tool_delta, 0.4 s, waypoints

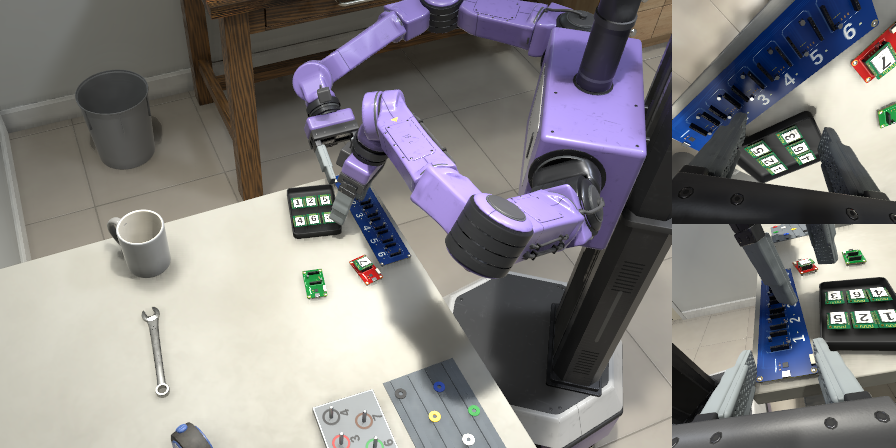R 37 1015 1053, 34 40 -85, -93 0 -37, 59. L 37 985 938, -26 96 -5, -45 -16 -88, 74. Camera 1033, 1 74 67, 100 -1 0

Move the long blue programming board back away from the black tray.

R500500500500500500490 L536474502515513551500
